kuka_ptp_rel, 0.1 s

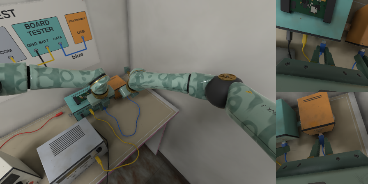R joints 81 9 -98 64 77 -52 45, 625 18 872, 44 31 -85, 58 -81 1, 16. L joints 97 19 -118 82 -119 75 -99, 547 131 870, 16 10 -98, 58 -81 1, 16. Torso joints 341. Base. Head -5 46. Camera 145 -7 1378, 69 -6 -72, -9 -100 0

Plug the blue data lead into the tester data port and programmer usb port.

R: PTP_REL {A1 -0.07, A2 -0.43, A3 0.13, A4 -0.82, A5 0.29, A6 0.11, A7 -0.58}
R: GRIP(0.0)
L: PTP_REL {A1 0.01, A2 0.10, A3 -0.02, A4 -0.12, A5 0.07, A6 -0.06, A7 -0.20}
L: GRIP(0.0)
